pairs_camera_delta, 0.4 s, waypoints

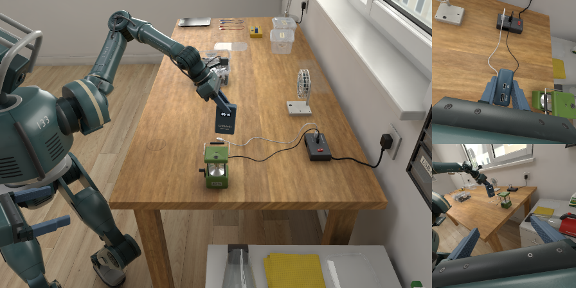R -356 135 755, 75 -17 64, 64 43 -63, 110. L 38 -122 1156, 60 70 39, -12 56 -82, 30. Camera 761, -3 -80 -60

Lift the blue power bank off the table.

R: position x=+0 y=+0 z=+0 rotation rx=+0.0 ry=+0.0 rz=+0.0 | L: position x=-110 y=+29 z=-61 rotation rx=-1.5 ry=+18.8 rz=+17.4 grip=-29
